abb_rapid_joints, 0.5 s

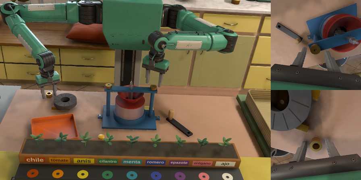R joints 95 82 -116 124 -102 72 12, 415 -421 793, 0 0 -100, 51 -86 0, 50. L joints 94 30 -83 100 95 -98 -138, 570 97 995, -1 1 -100, -47 -88 0, 50. Torso joints 564. Base. Camera 1823 -74 1791, -83 6 -56, 3 100 6
T_ROB_R: MoveAbsJ [94.5,82.5,-115.8,123.7,-102.2,72.0,12.4], vmax, fine, tool0;
T_ROB_R: g_MoveTo 49.9;
T_ROB_L: MoveAbsJ [94.2,30.4,-83.4,99.9,95.3,-98.2,-138.1], vmax, fine, tool0;
T_ROB_L: g_MoveTo 50.5;
Set_torso [563.9];
Set_base [0.0,0.0,0.0];

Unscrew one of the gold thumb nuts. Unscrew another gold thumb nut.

T_ROB_R: MoveAbsJ [96.1,83.8,-113.8,125.0,-100.7,74.8,12.3], vmax, fine, tool0;
T_ROB_L: MoveAbsJ [94.2,30.4,-83.4,100.0,95.3,-98.2,-138.0], vmax, fine, tool0;
